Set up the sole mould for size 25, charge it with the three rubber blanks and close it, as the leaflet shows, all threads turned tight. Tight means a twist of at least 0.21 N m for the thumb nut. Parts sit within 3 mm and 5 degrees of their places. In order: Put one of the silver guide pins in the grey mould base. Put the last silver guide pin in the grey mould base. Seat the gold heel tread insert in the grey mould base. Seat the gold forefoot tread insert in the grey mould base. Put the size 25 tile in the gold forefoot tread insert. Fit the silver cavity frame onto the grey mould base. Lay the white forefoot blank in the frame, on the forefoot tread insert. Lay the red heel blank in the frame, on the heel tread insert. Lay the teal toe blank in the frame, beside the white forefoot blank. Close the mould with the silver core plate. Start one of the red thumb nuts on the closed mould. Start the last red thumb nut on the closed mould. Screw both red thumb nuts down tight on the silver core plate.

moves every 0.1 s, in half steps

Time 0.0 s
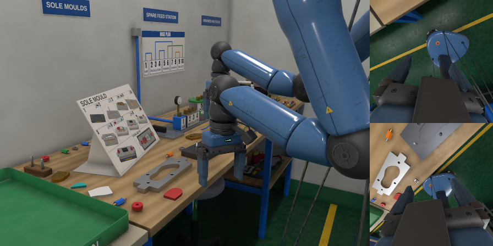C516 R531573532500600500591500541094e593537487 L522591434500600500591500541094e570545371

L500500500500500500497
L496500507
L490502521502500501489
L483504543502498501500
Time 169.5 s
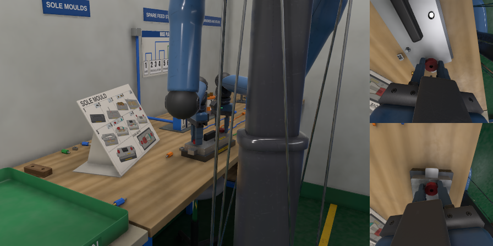C516 R542607592500600500588500452031e588543527 L511606551500600500528500404031e497548472

R501500498499602502500 L504500499500602500500
R501500498499602502500 L504500499500602500500
R501500498502602501500 L504500499500602500500
R501500498502602501500 L504500499500602500500
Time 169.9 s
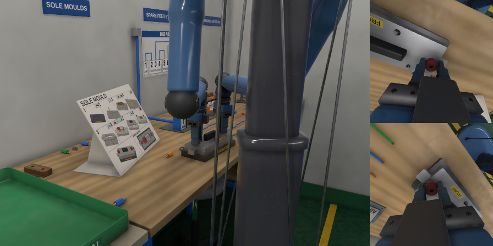C516 R542607592500600500538500408031e588543527 L511606551499600501461500408031e497548472

R500500500501602502500 L502500499498602499500
R500500500501600502510 L502500499498600499510
R500500500500592500509 L502500499499592502509
R500500500500572500500 L502500499499572502500
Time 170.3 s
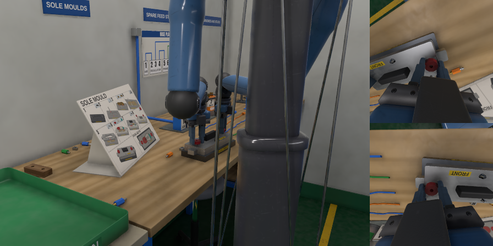C516 R542607592500600500457500410039e588543527 L512606551499600501405500467031e497548472

R500498500502510501500 L502500499498512499500
R502498499500448500500 L502500499500448500500
R502500499500412500500 L502500499500410500500
R500500500500396500500 L501500498500396500500
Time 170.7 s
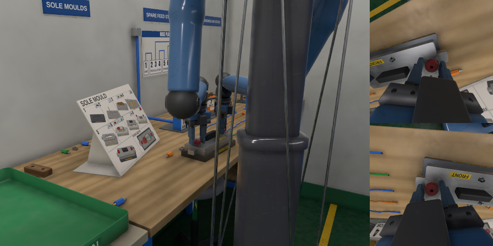C516 R542607592500600500480500402040e589543527 L512606551500600500416500445040e497548472

R500500500500390500500 L498500499500390500500
R499498502500390500500 L500498500500390500500
R500498500500390500500 L500498500500390500500
R500498500500390500500 L500500500500390500500
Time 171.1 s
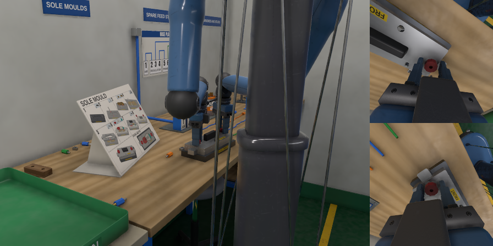C516 R542607592500600501560501420040e589543527 L512606551500600500485500401040e497548472

R500500500500392500500 L500500500502392501500
R500500500501390498500 L500498500502390501500
R500500500501390498500 L500498500500390500500
R500500500500390500500 L500500500501390498500
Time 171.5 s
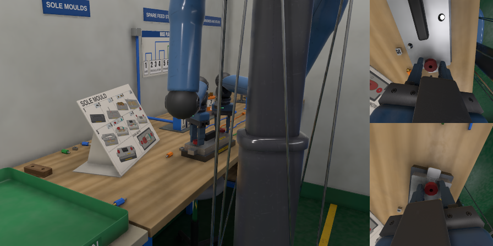C516 R542607592500600501600500490040e588543527 L512606551499600500563501422040e497548472

R500498500500390500500 L500500500501390498500
R501498498500390500500 L500500500500390500500
R501500498501390498500 L500500500500392500500
R500500500501392498500 L500500500500392500500
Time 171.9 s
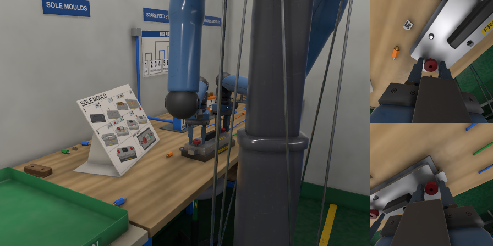C516 R542607592500600501574499568040e589544526 L512606551499600500600501495040e497548472

R500500500498392499500 L500498500500390500500
R500498500498390499500 L500498500500390500500
R500498500500390500500 L500500500502390501500
R500500500502390501500 L500500500502390501500
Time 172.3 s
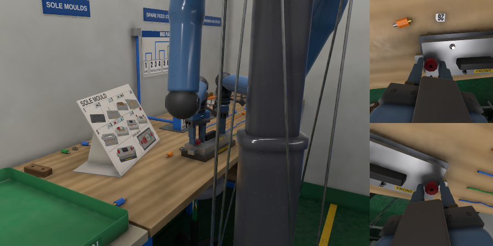C516 R542606592500600500499500600040e589543527 L512606551499600500571501571040e497548472

R500500500500390500500 L501500498501390498500
R500498500501390498500 L501498498501390498500
R500498500500392500500 L500498500500392500500
R500500500500390500500 L500500500500392500500
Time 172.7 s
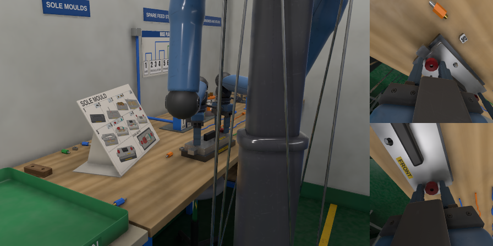C516 R542606592500600500425500566040e589543527 L512606551500600500495500600040e497548472

R500500500500390500500 L500500500502390501500
R500500500500392500484 L500500500502392501484
R500500500500402500500 L500500500500402500500
R500500500500418500500 L500500500500418500500
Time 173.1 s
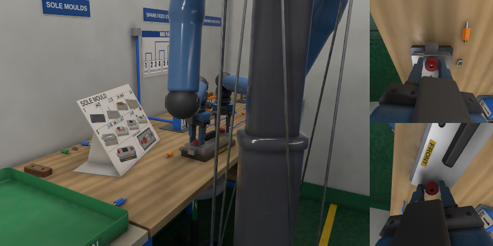C516 R542606592500600500400500492040e588543527 L512606551499600500425499566040e497548472

R500500500500452500500 L500498500500452500500
L500498500500484500500
hold
hold
R500498500500500500492
L502498499500500500490
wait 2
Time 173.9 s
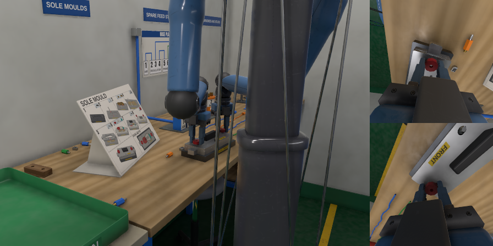C516 R542606592500600500404500472030e588543527 L512606551499600500412499548031e497548472

R500498500502534501500 L502498499500534500500
R500500500502572501500 L502500499500572500500
R500500500500594500500 L502500499500594500500
R502500501500604500500 L502500499498604499500
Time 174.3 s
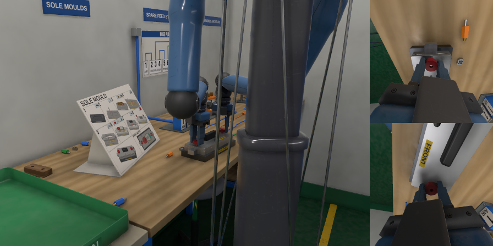C516 R542607592500600500401500517030e588543527 L512606551499600501442499581031e497548472

R502500501500608500500 L502500499498610499500
R502500501500608500500 L502500499498612499500
R500500500500610500500 L501500498498612499500
R501500498500610500500 L501500498498610499500
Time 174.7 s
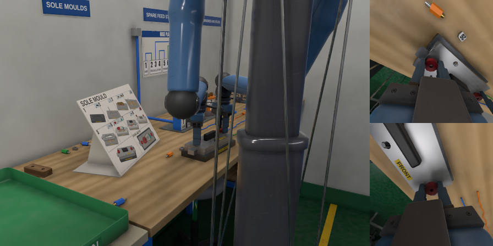C516 R542607592500600500446500584030e588543527 L512606551500600501522499598031e497548472

R502500499500610500500 L502500501498610499500
R502500499500610500500 L502500501499610502500
R502500499502610501500 L502500501499610502500
R501500498502610501500 L502500501500610500500
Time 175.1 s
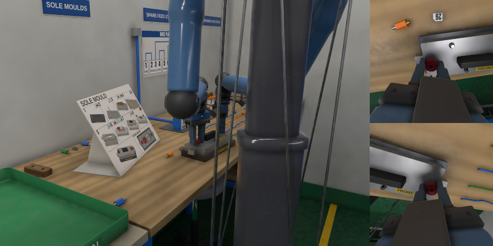C516 R542607592500600500526500597030e588543527 L512606551500600501587500549031e497547472

R501500498500610500500 L502500501498610499500
R501500498500610500500 L502500501499610502500
R501500498500610500500 L502500501500610500500
R501500498502610501500 L502500501500610500500
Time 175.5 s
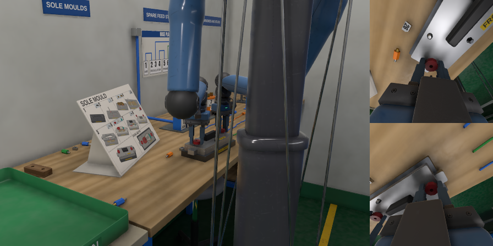C516 R542607592500600500589500545030e588543527 L512606551500600500595500468031e497548472

R502500499502610501500 L502500501500608500500
R502500499499610502500 L504500501500608500500
R501500498499610502500 L504500501500610500500
R501500498500608500500 L504500501500610500500
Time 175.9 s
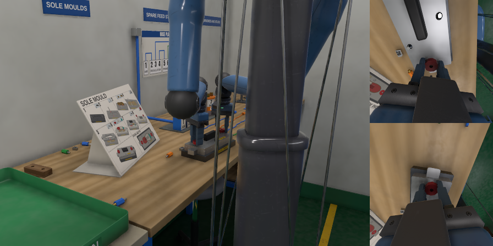C516 R542607592500600500593500464030e588543527 L511606551500600500540500408031e497548472

R501500498500608500500 L504500499499610502500
R501500498499610502500 L504500499500610500500
R501500498501610502500 L504500499498610499500
R501500498502610501500 L502500499498610499500
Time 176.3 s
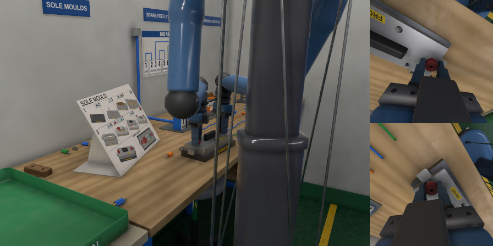C516 R542607592500600500536500407030e589543527 L511606551499600500459500409031e497548472

R500500500500610500500 L502500499498612499500
R500500500499608502510 L502500499500608500510
R500500500500598500500 L502500499500598500509
R502500499500576500500 L502500499498576499500
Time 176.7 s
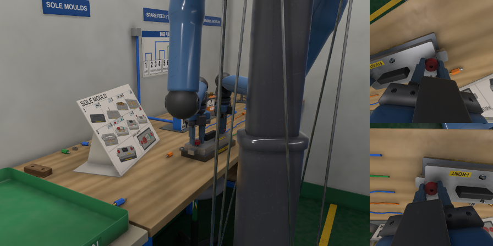C516 R542607592500600500466500406030e588543527 L512606551499600501409500458031e497548472

R502500499500516500500 L502500499498516499500
R500498500500454500500 L502498499500454500500
R500498500500418500500 L502498501500416500500
R500500500500402500500 L500500500500402500500
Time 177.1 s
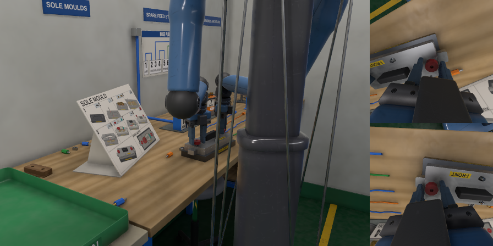C516 R542607592500600500477500403040e588543527 L512606551500600500415500447040e497548472

R500500500500398500500 L498500499500398500500
R500500500500398500500 L498500499500396500500
R500500500500396500500 L500500500500396500500
R500498500500396500500 L502500501500398500500
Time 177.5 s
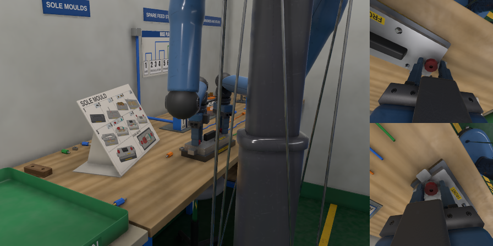C516 R542607592500600501553500415040e589543527 L512606551499600500477500403040e497548472

R500498500500398500500 L500498500500398500500
R500500500500398500500 L500498500502398501500
R500500500500398500500 L500500500502398501500
R500500500501398498500 L501500498501398498500
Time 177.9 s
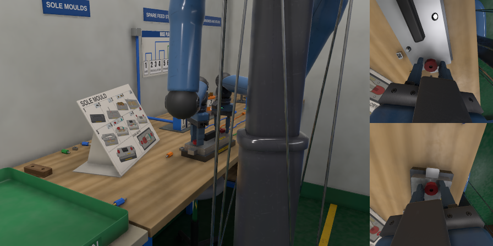C516 R542607592500600501597500477040e589543527 L512606551499600501552501415040e497548472

R500500500501396498500 L501500498501396498500
R500498500500396500500 L500500500500396500500
R500498500498398499500 L500500500500398500500
R500500500500398500500 L500500500500398500500
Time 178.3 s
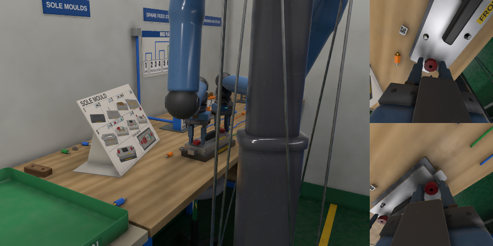C516 R542607592500600500585500553040e588543527 L512606551499600500597501477040e497548472

R500500500500398500500 L500500500500398500500
R501500498501398498500 L500498500500398500500
R500500500501398498500 L500498500500398500500
R500500500500396500500 L500500500502396499500
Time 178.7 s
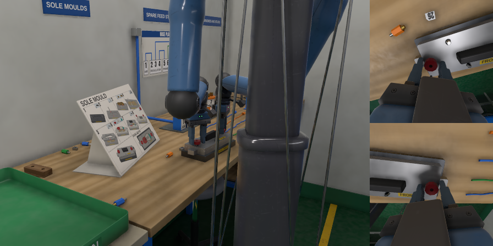C516 R542607592500600501523499597040e588543527 L512606551499600500585501552040e497548472

R500498500500396500500 L500500500502396499500
R501500498500398500500 L500500500500398500500
R500500500500398500500 L500500500500398500500
R500500500500398500500 L501500498500398500500
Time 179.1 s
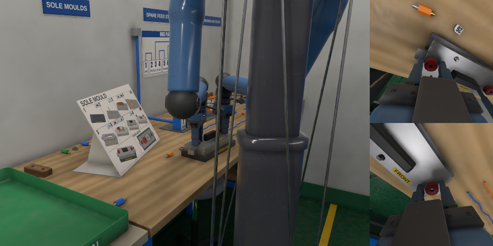C516 R542607592500600500447500585040e589543527 L512606551499600500524500597040e497548472

R500498500501398498500 L501498498500398500500
R500500500501396498500 L500498500500398500500
R500500500500396500500 L500500500502398499500
R500500500500400500500 L500500500502398499500
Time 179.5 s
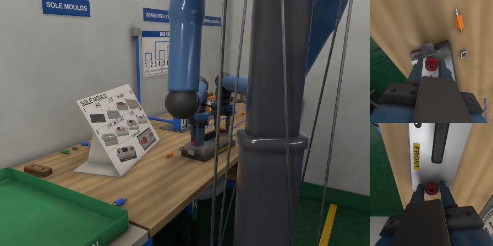C516 R542607592500600500403500523040e588543527 L512606551500600500449499586040e497548472

R500498500500408500500 L500500500500406500500
R500498500500424500478 L500500500500424500478
R500500500500460500500 L500500500500460500500
R501500498500492500500 L500500500500492500500
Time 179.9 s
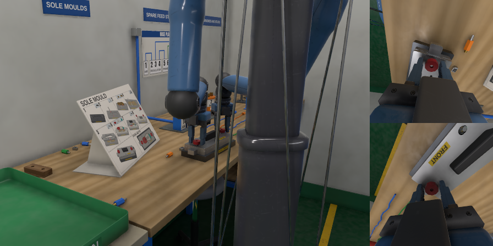C516 R542607592500600501405500470040e588543527 L512606551500600500412499547040e497548472

hold
hold
hold
hold
hold
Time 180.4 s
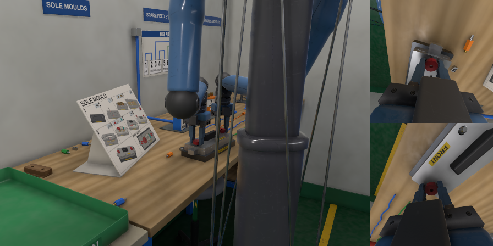C516 R542607592500600501404500471031e589543527 L512606551499600501412499548031e497548472

R500500500500530500500 L502498499500530500500
R500500500500564500500 L502498499500562500500
R500500500500582500500 L502498499500582500500
R502500501500590500500 L501498498498592499500
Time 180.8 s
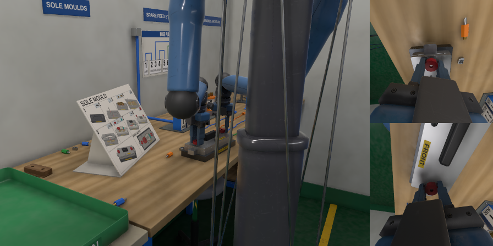C516 R542607592500600501402500519031e588543527 L512606551500600501444499583031e497548472

R502500501500594500500 L501498498498596499500
R502500501500596500500 L501500498499596502500
R502500501500596500500 L501500498499596502500
R502500501500596500500 L501500498500596500500
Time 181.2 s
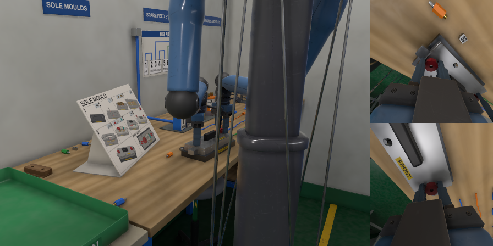C516 R542607592500600500440500580031e588543527 L512606551500600501514499599031e497548472

R502500501502596501500 L501500498500596500500
R502500501502596501500 L500500500500596500500
R502500499500596500500 L502500501499596502500
R502500499500596500500 L502500501499596502500
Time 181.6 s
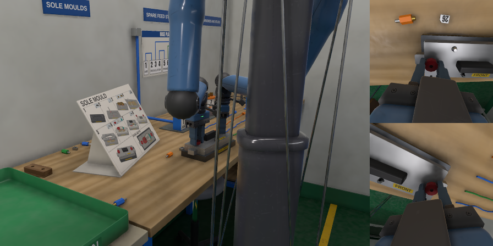C516 R542607592500600500509500600031e588543527 L512606551499600501577500564031e497547472

R502500499502596501500 L502500501498596499500
R502500499502594501500 L502500501498594499500
R502500499500584500500 L502500501500584500500
R501500498500574500500 L502500501500574500500
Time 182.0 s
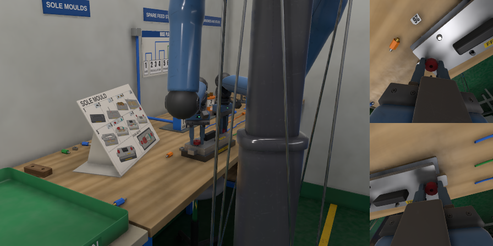C516 R542607592500600500569499572031e588543527 L512606551500600500600500502030e497548472

R501500498500562500500 L502500501500562500500
R502500499500552500500 L502500501500552500500
R502500499500548500500 L502500501500548500500
R502500499500548500500 L502500501500548500500
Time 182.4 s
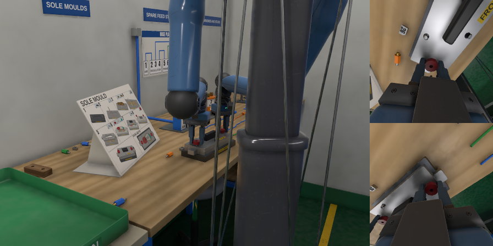C516 R542607592500600500592500539031e588543527 L512606551500600500593500462030e498548472

R501500498500548500500 L502498501500548500500
R501500498500548500500 L502498501500548500500
R501500498500546500500 L504498501500548500500
R501500498500546500500 L504498501500546500500
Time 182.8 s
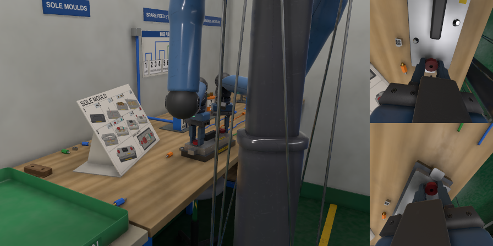C516 R542607592500600500600500504031e588543527 L511606551500600500573500432030e498548472

R501500498500548500500 L504498501500546500500
R501500498500548500500 L504498501502548501500
R501500498500546500500 L504498501502548501500
R501500498502546501500 L502498499500548500500
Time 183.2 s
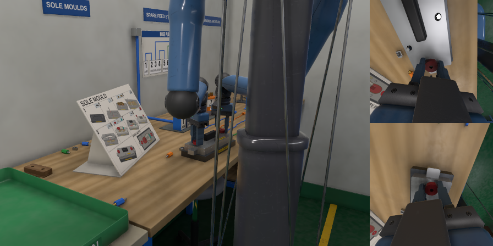C516 R542607592501600500595500469031e588543527 L512606551499600501544501410030e497548472

R501500498502548501500 L501500498500548500500
R502500499499548502500 L501500498500546500500
R502500501500536500500 L501500498500534500500
R502500501500524500500 L501500498500524500500
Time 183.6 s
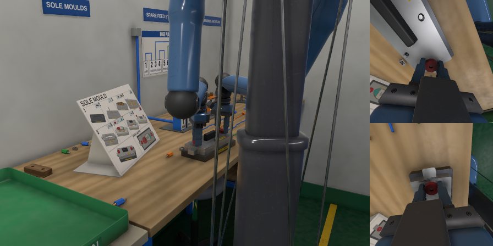C516 R542607592500600501582500442031e588543527 L512606551500600501518501402030e497548472

R501500498500490500500 L500500500500490500500
hold
hold
hold
hold
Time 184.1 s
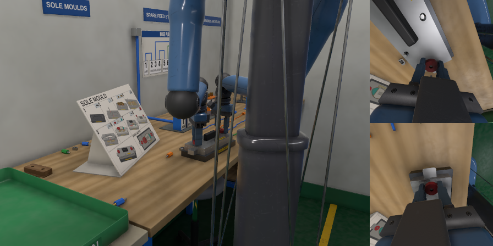C516 R542607592500600501585500447031e589543527 L512606551500600500522501403030e497548472

R500500500500516500500 L502500501500518500500
R500500500500536500500 L502500501500538500500
R500500500499546502500 L500500500500548500500
R500500500499542502500 L500500500500544500500
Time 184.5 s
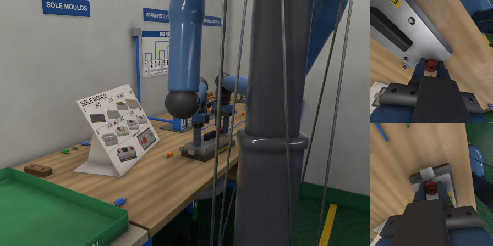C516 R542607592500600500569501427030e588543527 L512606551500600500497500400031e497548472

R500500500500528500500 L500500500500528500500
hold
hold
R502500501500502500510 L500500500502502501510
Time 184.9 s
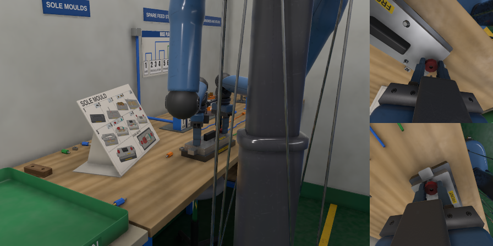C516 R542607592500600501563501422030e588543527 L512606551500600500489500401031e497548472

hold
hold
hold
R500498500 L500498500
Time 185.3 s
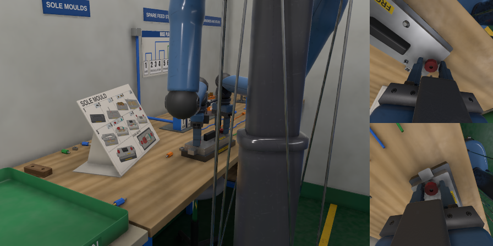C516 R542607592500600500562500422040e589543527 L512607551500600501488501401041e497547472

R500492500 L500492500
R499486498 L500486500
R501478498 L500480500
R502470501 L501472498
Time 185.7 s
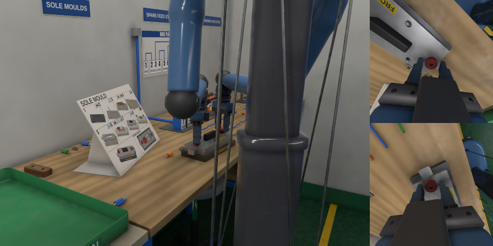C516 R542603592500600501562501422040e589544526 L512603551500600501488501401041e497547472

R508458502502500501500 L505460491502500499500
R516446502505500504500 L508448486505500497500
R526438503507500504500 L511438476507500498500
R534436506509500505500 L516434467509500496500
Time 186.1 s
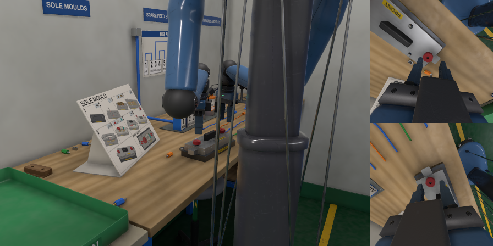C516 R546591593497600505562506422040e591545524 L514591547501600506488506401041e496546468

R538438507511500505500 L516438465512500495500
R536446506509500505500 L516448467512500495500
R527460506507500504500 L513462477507500496500
R518476503505500504500 L508476488505500497500
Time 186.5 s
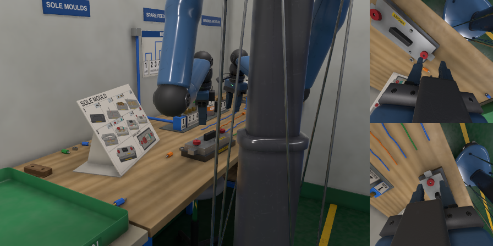C516 R553580594493599512562514423040e595547521 L517580541504599513489514402041e490543460

R508490502 L502490494
L501498498
hold
hold
